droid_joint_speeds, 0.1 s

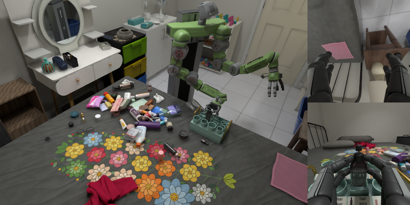R joints -47 -12 70 13 44 138 -32, 476 -119 151, 48 -88 0, -88 -48 0, 18, tips 19 -17 146, 18 17 146, -18 25 146, -18 -27 146. L joints 10 16 71 51 52 -138 -30, 646 298 352, 49 9 -87, -29 95 -7, 126, tips 18 74 147, 18 -74 147, -18 -74 147, -18 74 147. Torso joints 421. Base. Camera 1354 -1029 1163, -71 34 -62, 41 91 3

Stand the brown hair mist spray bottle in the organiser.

[-0.02, -0.15, 0.07, 0.07, 0.09, -0.13, 0.01, 0.98, 0.000, 0.000, 0.000, 0.000, 0.000, 0.000, 0.000, 0.000, 0.000, 0.000, 0.000, 0.000, 0.00, 0.00, 0.00, 0.00, 0.00, 0.00, 0.00, 0.00, 0.000, 0.000, 0.000, 0.000, 0.000, 0.000, 0.000, 0.000, 0.000, 0.000, 0.000, 0.000, 0.000, 0.000, 0.000, 0.00]
